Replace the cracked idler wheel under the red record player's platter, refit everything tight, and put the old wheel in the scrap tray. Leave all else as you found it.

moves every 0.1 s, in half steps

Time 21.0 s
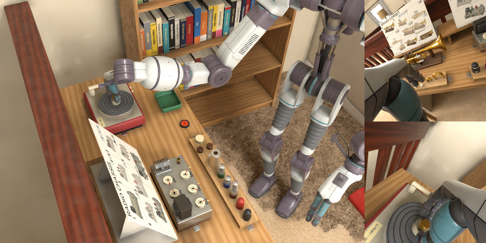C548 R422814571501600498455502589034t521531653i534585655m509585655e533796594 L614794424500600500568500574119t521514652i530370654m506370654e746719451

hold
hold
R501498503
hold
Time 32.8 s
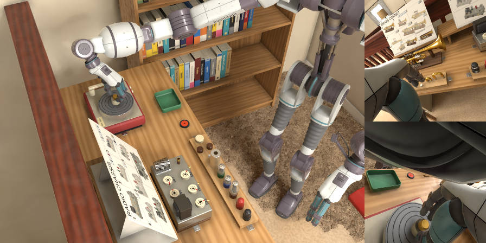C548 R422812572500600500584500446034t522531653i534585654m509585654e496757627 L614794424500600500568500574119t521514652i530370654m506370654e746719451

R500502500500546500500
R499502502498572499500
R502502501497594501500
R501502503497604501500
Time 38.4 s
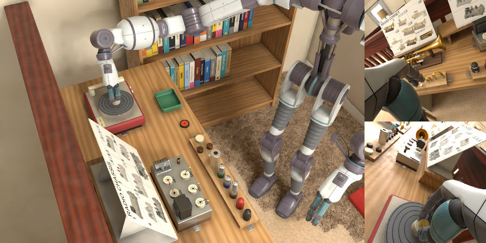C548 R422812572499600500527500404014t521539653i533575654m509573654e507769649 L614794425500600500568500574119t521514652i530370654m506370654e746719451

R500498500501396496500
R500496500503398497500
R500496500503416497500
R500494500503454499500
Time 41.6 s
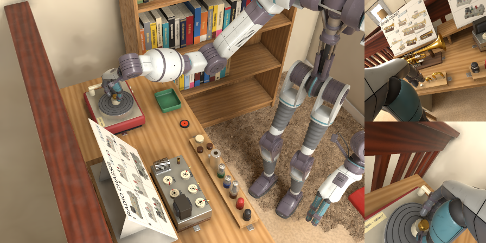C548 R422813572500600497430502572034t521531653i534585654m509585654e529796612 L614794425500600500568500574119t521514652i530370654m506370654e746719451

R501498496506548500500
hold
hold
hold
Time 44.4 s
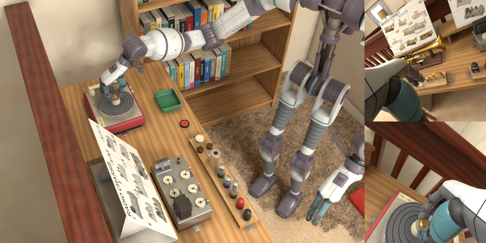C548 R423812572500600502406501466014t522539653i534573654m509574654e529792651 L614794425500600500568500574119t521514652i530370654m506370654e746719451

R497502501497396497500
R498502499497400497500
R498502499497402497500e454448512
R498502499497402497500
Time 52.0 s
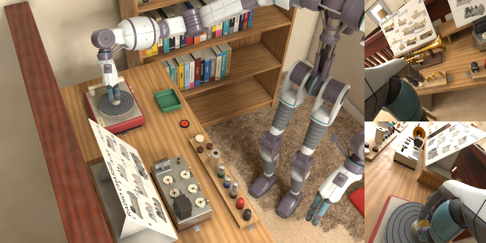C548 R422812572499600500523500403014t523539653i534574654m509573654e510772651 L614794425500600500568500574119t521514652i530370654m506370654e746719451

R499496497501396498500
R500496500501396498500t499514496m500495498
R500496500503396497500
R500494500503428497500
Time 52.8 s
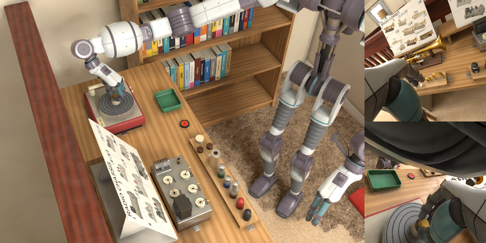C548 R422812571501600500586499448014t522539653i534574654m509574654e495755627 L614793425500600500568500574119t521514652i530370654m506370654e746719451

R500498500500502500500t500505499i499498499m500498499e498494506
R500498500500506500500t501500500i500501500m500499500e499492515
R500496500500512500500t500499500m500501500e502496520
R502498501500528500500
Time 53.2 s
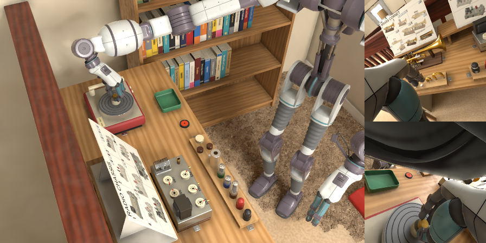C548 R422812571501600500583499445018t522537653i534576654m509574655e495754629 L614794424500600500568500574119t521514652i530370654m506370654e746719451

R501500503500548500500t500500499i500501500m500501500
R501504503499572502500t500498500i500502500m500502500
R500504500499590502500t500494500i500507500m500508499
R499502502497600501500t500491500i500508500m500510499
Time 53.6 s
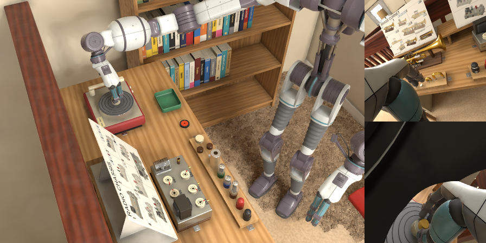C548 R422812571501600502540501409027t522533653i534580654m509580654e501762644 L614794425500600500568500574119t521514652i530370654m506370654e746719451

R500500500495602503500t500495500m500507500
R502500501495600503500t500499500
R503500499495596503500t500502500e569562557
R502500501497596503500e567566533
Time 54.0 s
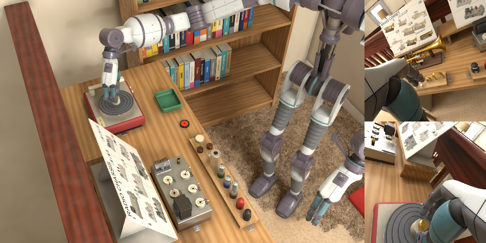C548 R422812572501600501479501402035t522530653i534584654m509585654e514772660 L614793425500600500568500574119t521514652i530370654m506370654e746719451

R502504501499594504500
R500500500499594504500
R500500500499594504500e544552483
R501502498499596502500
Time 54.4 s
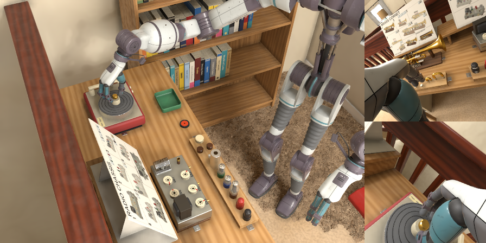C548 R422812572502600499417501444034t522531653i534585654m509585654e524783662 L614793425500600500568500574119t521514652i530370654m506370654e746719451

R501502498501600503500
R501500498501604503500
R501500498503608503500
R501498498503608503500
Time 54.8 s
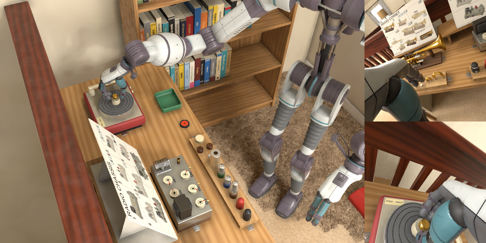C548 R422812572501600498401501516034t522531653i534585654m509585654e529794645 L614794425500600500568500574119t521514652i530370654m506370654e746719451

R501498498504606501500
R500500500504606499500
R501500498504608499500e476484370
R501500498506598500500
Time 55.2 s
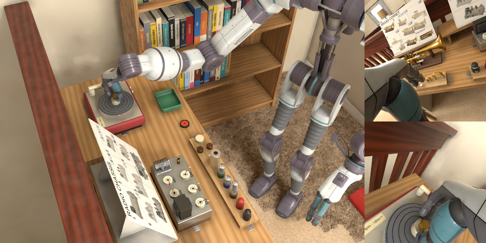C548 R422812572500600497440502580034t522531653i534585654m509585654e527795619 L614794424500600500568500574119t521514652i530370654m506370654e746719451

R501500498506560500500
hold
hold
hold
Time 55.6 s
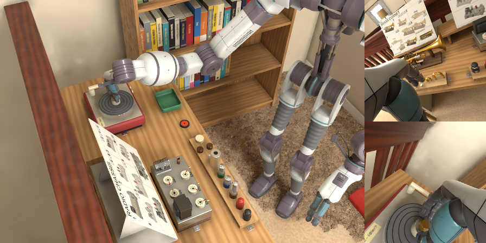C548 R422812572500600499455500589034t522531653i534585654m509585654e525792609 L614794425500600500568500574119t521514652i530370654m506370654e746719451

hold
R501502498t499499500
Rt499503500i500496500m500496500
Rt500504500i499495500m500495500
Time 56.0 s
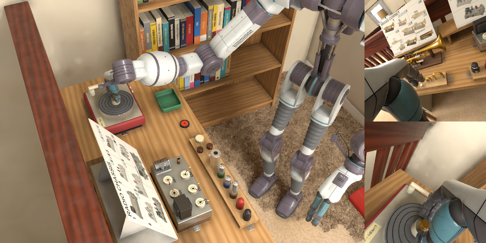C548 R422813572500600500455500589032t521531653i534584654m509584654e525792609 L614794424500600500568500574119t521514652i530370654m506370654e746719451

Rt500504500i499495500m500495500
Rt500504500i500495500m500495500
Rt500503500i500495500m500495500
Rt500503500i500495500m500495500
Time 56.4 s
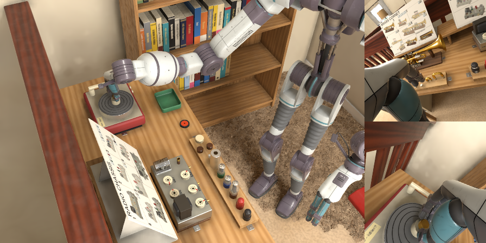C548 R422813572500600500455500589019t522537653i534576655m509576654e525792609 L614794425500600500568500574119t521514652i530370654m506370654e746719451

Rt500504500i500495500m500495500
Rt500499500i500499500m500499500
Rt500505499i499498499m500498499
Rt501511497i499495498m499495497
Rt501515496i499493498m499493497
hold
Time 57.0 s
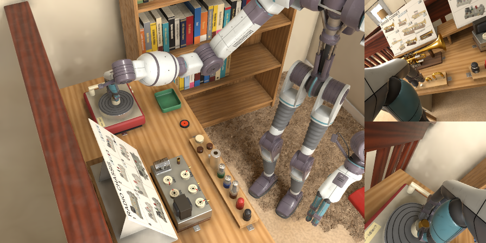C548 R422813572500600500455500589015t522539653i534574655m509574654e525792609 L614794424500600500568500574119t521514652i530370654m506370654e746719451

R500498500500486500500t501514496i499493497m500493497
R500500500500466500500
R499500502500438500500
R499498502500412500500i499493498e516516609
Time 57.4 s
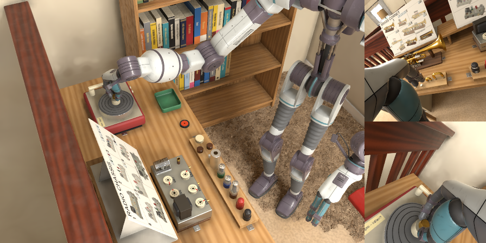C548 R422813572501600500435500576015t522539653i534573654m509574654e527794617 L614794424500600500568500574119t521514652i530370654m506370654e746719451

R500500500498398499500
R500500500498392499500
R500500500498392499500
R500500500498392499500e497468621
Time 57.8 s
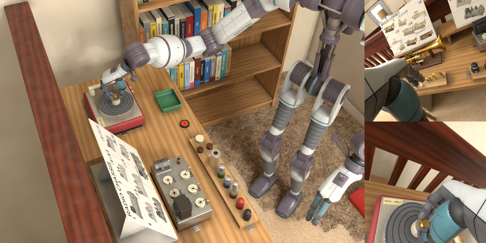C548 R423812572500600502400500500014t521539653i534573654m509574654e529794642 L614794425500600500568500574119t521514652i530370654m506370654e746719451

R498500499496392499500
R498500499496392499500
R500500500497396497500
R498500499497402497500e465446541
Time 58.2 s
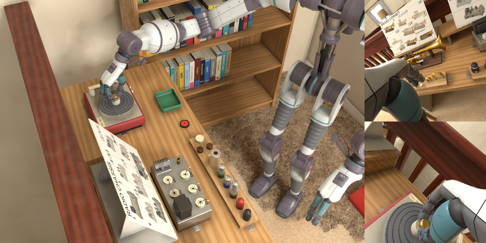C548 R423812572500600502428501431014t521539653i534573654m509574654e524783662 L614794425500600500568500574119t521514652i530370654m506370654e746719451

R498500499495406496500
R498500499497408497500
R499500497497406497500e439434486
R498500499499404496500e429420474
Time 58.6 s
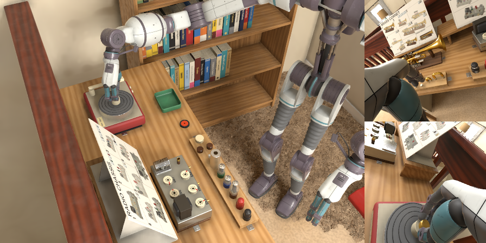C548 R423812572499600501487501401014t521538653i534572654m509573654e514771663 L614793425500600500568500574119t521514652i530370654m506370654e746719451

R497500501499400496500
R497500501499398496500
R498498499501398496500
R498498499501398496500
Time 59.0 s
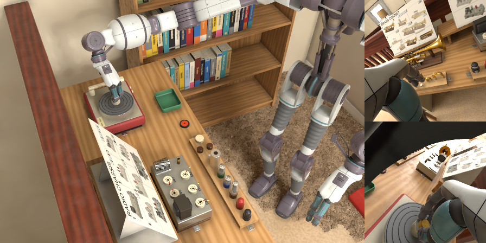C548 R422812571499600499557500418014t522539653i534573654m509574654e501760647 L614794424500600500568500574119t521514652i530370654m506370654e746719451

R500498500503400497500
R500494500503428499500
R501490498504466499500
R500490500
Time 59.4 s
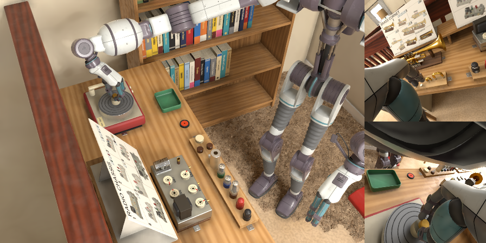C548 R422811571500600499586500448014t522539653i534573654m509574654e495753631 L614794424500600500568500574119t521514652i530370654m506370654e746719451

hold
hold
hold
hold
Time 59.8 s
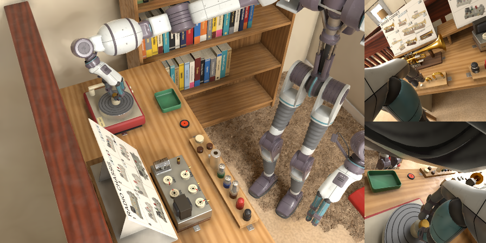C548 R422811571500600500586500448014t522539653i534573654m509574654e494752630 L614794425500600500568500574119t521514652i530370654m506370654e746719451

hold
Re505514485
Re510524476
Re511526474
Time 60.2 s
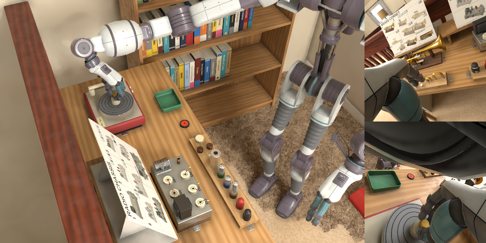C548 R422811571500600500586500448014t522539653i534573654m509574654e495754628 L614794425500600500568500574119t521514652i530370654m506370654e746719451

Re508522475
R501500498500500500500t502515496m499494498e509520473
Re507514479
hold
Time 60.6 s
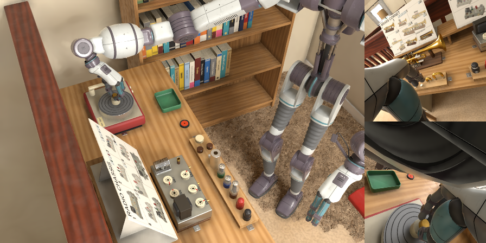C548 R422811571500600499586499448014t522539653i534573654m508574654e497758623 L614794424500600500568500574119t521514652i530370654m506370654e746719451

hold
R500500500
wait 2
R503484503500502500500
R506468508500506500500e498498531
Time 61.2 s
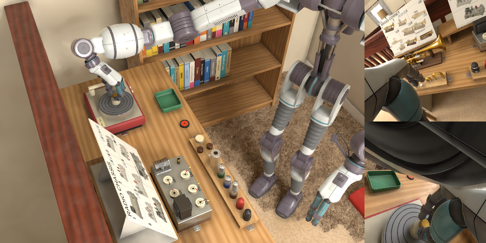C548 R423810571500600500585500448014t522539653i534573654m508574654e497759623 L614794424500600500568500574119t521514652i530370654m506370654e746719451

R511470518500518500500e503504560
R516482527500530500500e513514580
R518494527498538499500e521520587
R517496525498538499500e524514586
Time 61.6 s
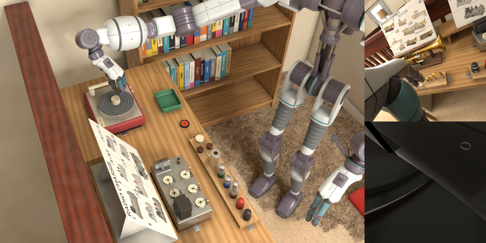C548 R425805576500600501574501433014t522539653i534573654m508574654e500761638 L614794425500600500568500574119t521514652i530370654m506370654e746719451

R517500525498538499500e528518579
R517500525498538499500e533524572
R517502525496540499500
R518500523496538499500
